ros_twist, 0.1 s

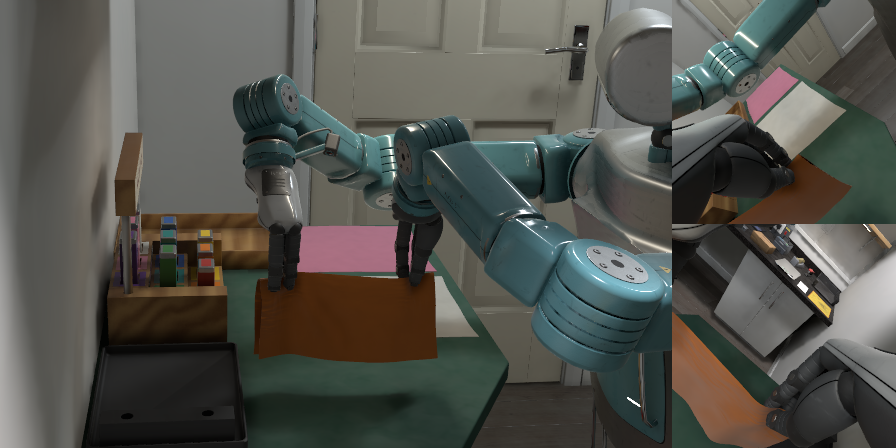R 626 -21 952, 0 0 -100, 7 100 0, 0, tips 14 38 123, 23 47 125, 4 57 123. L 462 -2 952, 0 0 -100, 8 100 0, 0, tips 17 -58 120, 21 -70 125, 4 -63 125. Base. Camera 797 1111 1416, -19 -93 -32, -98 19 4

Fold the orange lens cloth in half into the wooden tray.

right_twist: {linear: {x: -0.001, y: 0.000, z: 0.048}, angular: {x: 0.00, y: 0.00, z: 0.00}}
right_gripper: {position: 0.000}
right_thumb: {thumb_x: 0.000, thumb_y: 0.000, thumb_z: 0.000}
right_index: {index_x: 0.000, index_y: 0.000, index_z: 0.000}
right_middle: {middle_x: 0.000, middle_y: 0.000, middle_z: 0.000}
left_twist: {linear: {x: -0.001, y: 0.000, z: 0.047}, angular: {x: 0.00, y: 0.00, z: 0.00}}
left_gripper: {position: 0.000}
left_thumb: {thumb_x: 0.000, thumb_y: 0.000, thumb_z: 0.000}
left_index: {index_x: 0.000, index_y: 0.000, index_z: 0.000}
left_middle: {middle_x: 0.000, middle_y: 0.000, middle_z: 0.000}
cmd_vel: {linear: {x: 0.000, y: 0.000}, angular: {z: 0.00}}
